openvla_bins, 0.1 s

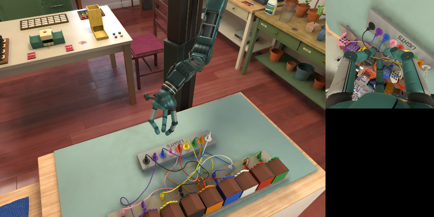R 1 86 920, -6 97 24, 91 -4 41, 25, tips 0 -21 153, 18 10 153, -18 10 152. Base. Camera 1708, 0 -72 -70

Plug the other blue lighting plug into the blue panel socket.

123 114 133 127 128 128 44 128 128 128 128 128 128 128 128 128 128 128 128
